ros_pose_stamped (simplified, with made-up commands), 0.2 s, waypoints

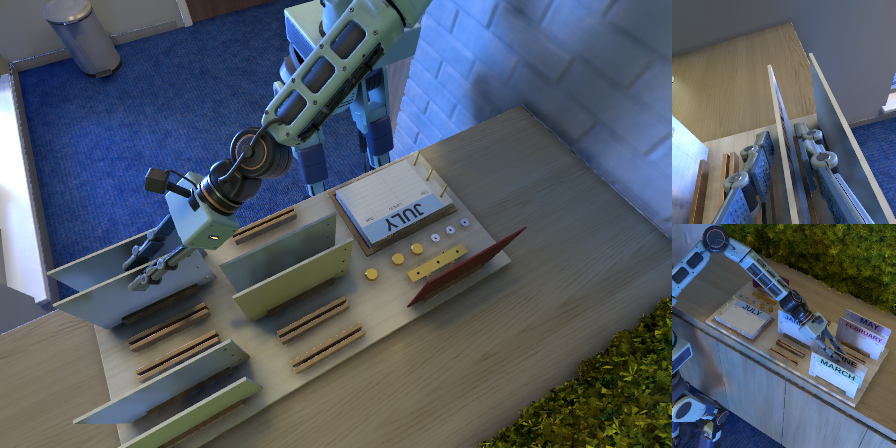R 397 -599 156, -1 -84 -55, -100 1 0, 26. Base. Camera 723 -443 687, -41 26 -87, 49 87 3
pose: {position: {x: 0.3972, y: -0.5992, z: 0.1557}, orientation: {x: 0.621, y: -0.624, z: 0.334, w: 0.337}}
gripper: {position: 0.0260}
base: {forward: 0.0000, left: 0.0000, turn_left: 0.000}

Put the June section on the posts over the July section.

pose: {position: {x: 0.3967, y: -0.5987, z: 0.1556}, orientation: {x: 0.621, y: -0.624, z: 0.334, w: 0.337}}
gripper: {position: 0.0000}
base: {forward: 0.0000, left: 0.0001, turn_left: 0.000}
